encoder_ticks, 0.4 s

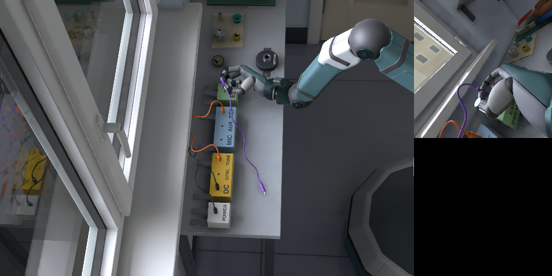R joints 7 48 112 -66 94, 728 -48 79, 87 50 -1, 50 -86 -10, 0, tips 18 37 105, 20 55 107, 6 45 63. Torso joints 478. Camera 400 1032 1766, 17 -46 -87, -97 -22 -7
2126,2596,3319,1298,3119,0,18,37,105,20,55,107,6,45,63,478

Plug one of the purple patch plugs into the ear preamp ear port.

2125,2588,3331,1317,3108,0,19,47,99,21,43,100,6,45,63,478
